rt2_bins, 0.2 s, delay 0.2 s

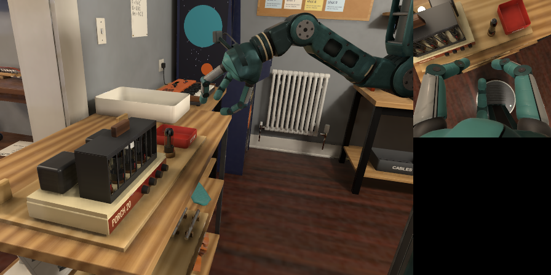R 407 182 1039, 55 -1 -84, -43 -86 -27, 46, tips 0 -35 153, 25 15 153, -25 15 153. Base. Camera 43 784 1223, 50 -78 -37, -83 -56 5

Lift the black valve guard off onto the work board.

0 128 128 128 128 128 128 205 128 128 128 131 130 129 125 130 129 128 128 128
